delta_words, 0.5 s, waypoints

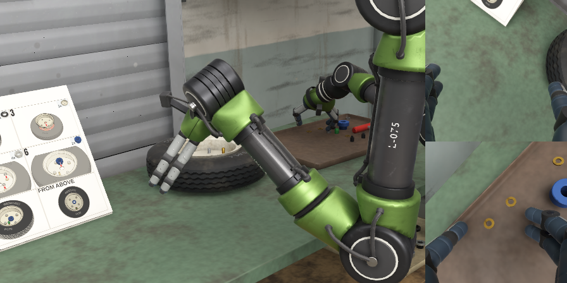R 287 470 1715, -1 76 64, 99 11 -11, 70, tips 0 -44 146, 12 43 147, -12 43 146. L -83 353 1049, -46 81 36, 37 -20 91, 126, tips 0 75 146, 12 -74 146, -12 -74 146. Base. Camera 505, -1 29 96, 100 4 0

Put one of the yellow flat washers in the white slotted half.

R left 12 near 38 ccw 1 open 1t500500500i500500500m500500500 L right 0 tipaway 0t500499500i500500500m500500500 B500500500
